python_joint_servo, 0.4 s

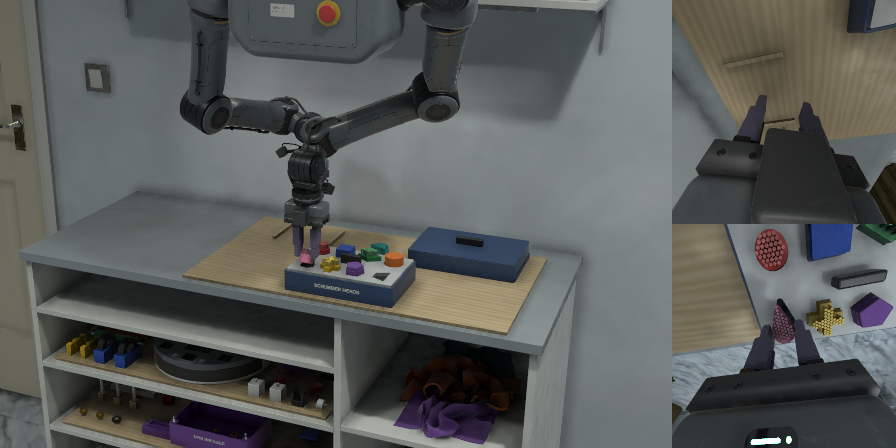R joints 37 -7 -112 76 -62 -47 -9, 139 92 96, 0 0 -100, 0 -100 0, 31. L joints 7 16 -19 79 -64 -71 -31, 391 196 115, 0 0 -100, -93 36 0, 48. Torso joints 750. Base. Camera -1766 -760 928, 87 36 -34, 38 -92 1
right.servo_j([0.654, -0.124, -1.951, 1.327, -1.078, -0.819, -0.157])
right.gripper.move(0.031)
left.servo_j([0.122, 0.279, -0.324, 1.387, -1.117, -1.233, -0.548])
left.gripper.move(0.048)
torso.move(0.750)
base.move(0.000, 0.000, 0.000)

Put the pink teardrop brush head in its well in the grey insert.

right.servo_j([0.623, -0.104, -1.906, 1.326, -1.084, -0.856, -0.200])
right.gripper.move(0.000)
left.servo_j([0.121, 0.277, -0.321, 1.389, -1.122, -1.236, -0.546])
